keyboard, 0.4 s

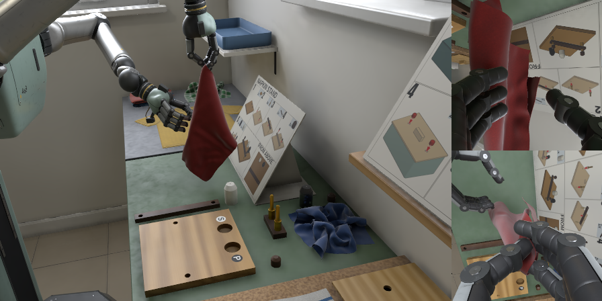R -74 282 1178, 9 99 11, 97 -11 21, 0, tips 0 -3 144, 23 -4 144, 0 10 150, -23 -4 144. L -147 467 1225, 79 49 -36, 41 1 91, 42, tips 0 31 145, 23 -29 146, 0 -29 147, -23 -29 146. Base. Camera 662, -2 43 90, 100 6 0

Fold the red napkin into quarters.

-
